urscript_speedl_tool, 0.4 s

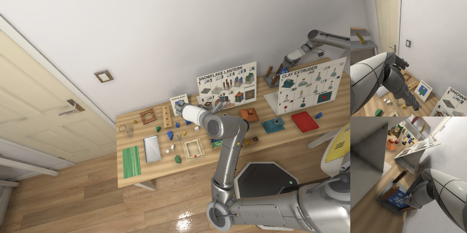R 694 951 901, -4 100 7, -98 -2 -20, 0, tips 17 41 134, 18 60 135, 7 49 68, -11 46 60. L -9 595 398, 7 72 69, 97 11 -22, 104, tips 9 10 133, 25 -112 135, 7 -113 135, -11 -113 131. Base. Camera 1853, -13 86 50, 99 15 0

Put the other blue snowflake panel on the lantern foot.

speedl(in_tool([0.000, 0.000, 0.000, 0.00, 0.00, 0.00]), a=5) # right
rq_move(246) # right
set_thumb([-0.003, -0.009, 0.003]) # right
set_index([-0.003, 0.010, 0.002]) # right
set_middle([0.000, -0.007, 0.018]) # right
set_ring([0.000, -0.003, 0.021]) # right
speedl(in_tool([0.000, 0.000, 0.000, 0.00, 0.00, 0.00]), a=5) # left
rq_move(0) # left
set_thumb([0.000, 0.000, 0.000]) # left
set_index([0.000, 0.000, 0.000]) # left
set_middle([0.000, 0.000, 0.000]) # left
set_ring([0.000, 0.000, 0.000]) # left
set_base([0.000, 0.000, 0.000])
